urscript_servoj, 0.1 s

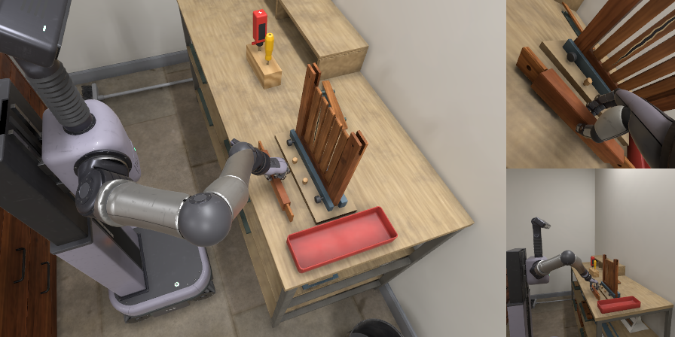R joints 127 42 39 123 54 49 -85, 493 -111 38, 3 0 -100, 100 0 3, 17, tips 12 24 105, 20 54 105, 5 54 105, -8 36 47. Torso joints 700. Base. Camera 260 -578 877, 18 51 -84, 95 -32 1
servoj([2.2131, 0.7411, 0.6829, 2.1422, 0.9340, 0.8637, -1.4884])
rq_move(201)
set_thumb([0.012, 0.024, 0.105])
set_index([0.020, 0.054, 0.105])
set_middle([0.005, 0.054, 0.105])
set_ring([-0.008, 0.036, 0.047])
set_torso([0.700])
set_base([0.000, 0.000, 0.0000])

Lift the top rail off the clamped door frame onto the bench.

servoj([2.2038, 0.7399, 0.6827, 2.1413, 0.9211, 0.8632, -1.4787])
rq_move(249)
set_thumb([0.014, 0.041, 0.099])
set_index([0.019, 0.046, 0.103])
set_middle([0.004, 0.046, 0.102])
set_base([0.000, 0.000, -0.0001])
